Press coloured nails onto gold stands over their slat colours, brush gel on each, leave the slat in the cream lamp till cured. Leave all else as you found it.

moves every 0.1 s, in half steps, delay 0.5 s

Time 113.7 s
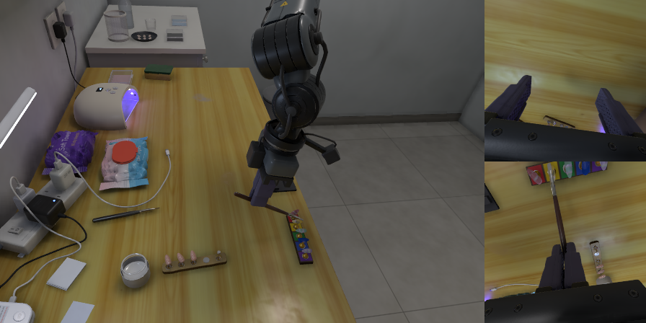C539 R515611355480598498511500401007e535511424 L517608258488599498515500401094e612568251

R504504500
R505502502
R505502502
R505504502
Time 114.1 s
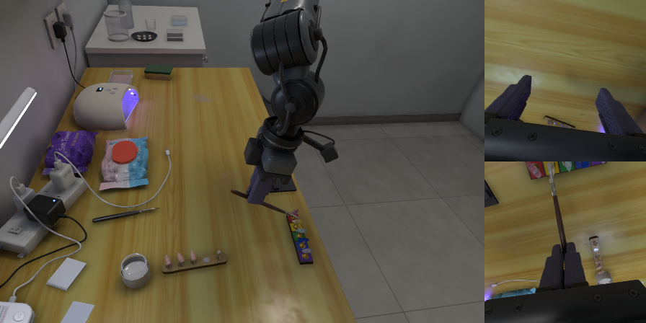C539 R513609355478598498511500401007e535510424 L517608258488599498515500401094e612568251

R506504499
R506504499
R502492499499500503500
R497482503500500504500
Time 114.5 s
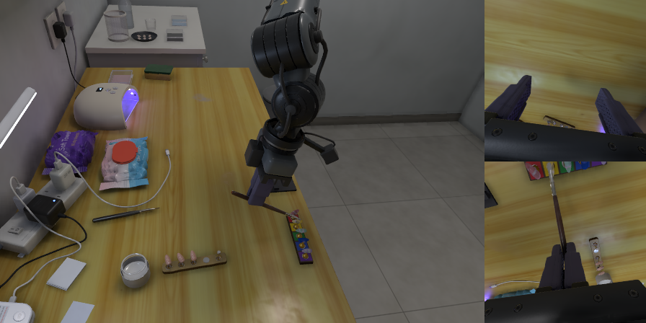C539 R513610355478598498511500401007e535511424 L517608258488599498515500401094e612568251

R488484523e506480517
R480494539
R485504531
R496508511
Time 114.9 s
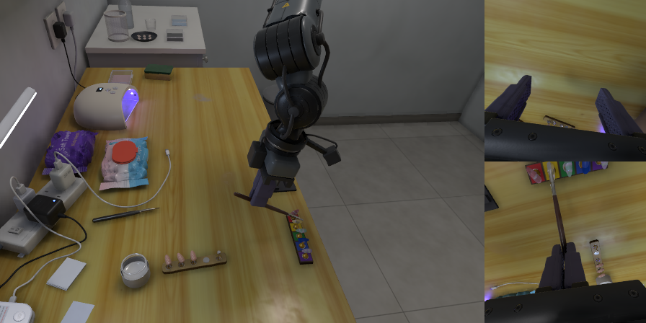C539 R515611355478598498511500401007e535511424 L517608258488599498515500401094e612568251

R500510500
R502508499
R503504503
R504502505
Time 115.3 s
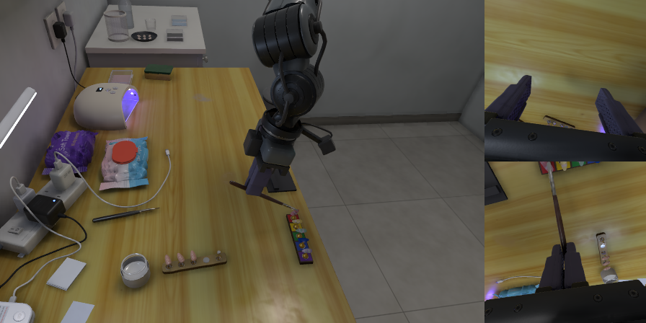C539 R512608360477597498511500401007e537508428 L517607258488599498515500401094e612569251

R504504505
R506504504
R507502506
R505502506
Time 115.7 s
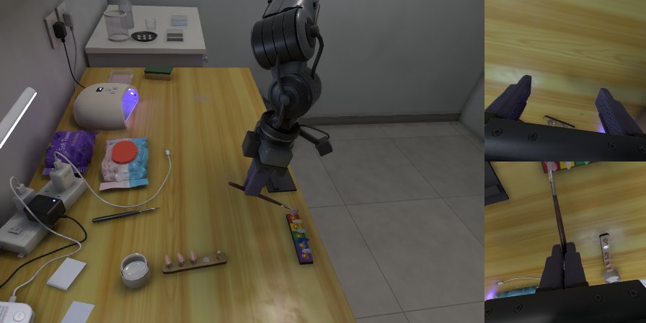C539 R512610361477597498511500401007e538508429 L517607258488599498515500401094e612569251

R504504505
R503502503
R500492500499500503500
R498484496500500504500
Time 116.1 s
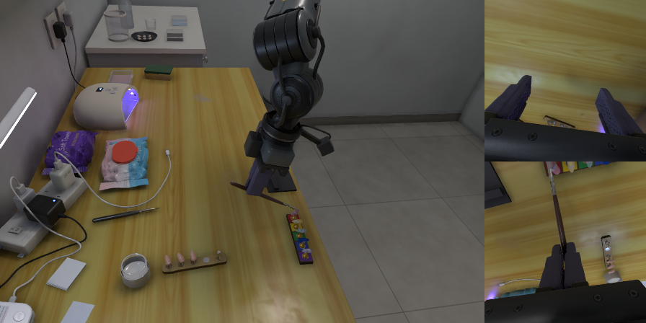C539 R513610362477597498511500401007e539508430 L517607258488599498515500401094e612569251

R498486496
hold
hold
hold
